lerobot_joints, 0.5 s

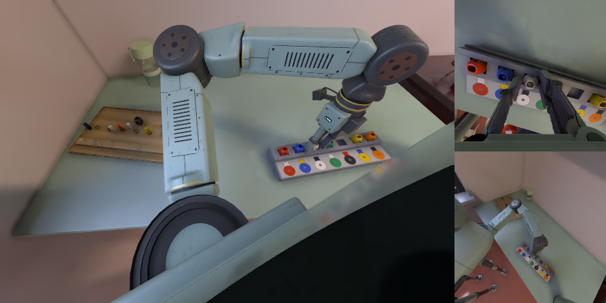R joints 12 110 75 116 65 94 -132, 337 -392 55, 0 0 -100, 1 -100 0, 35. Torso joints 602. Base. Head -27 57. Camera 218 -32 426, 48 -24 -84, -45 -89 0
{"j1.pos": 11.6, "j2.pos": 110.2, "j3.pos": 75.1, "j4.pos": 115.8, "j5.pos": 65.3, "j6.pos": 94.0, "j7.pos": -131.5, "grip.pos": 29, "t1.pos": 601.6, "forward.pos": 0.0, "left.pos": 0.0, "turn_left.pos": 0.0, "pan.pos": -26.9, "tilt.pos": 57.2}

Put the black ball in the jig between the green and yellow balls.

{"j1.pos": 10.4, "j2.pos": 112.0, "j3.pos": 71.8, "j4.pos": 114.0, "j5.pos": 62.4, "j6.pos": 96.5, "j7.pos": -129.7, "grip.pos": 29, "t1.pos": 601.6, "forward.pos": 0.0, "left.pos": 0.2, "turn_left.pos": 0.0, "pan.pos": -26.8, "tilt.pos": 57.2}
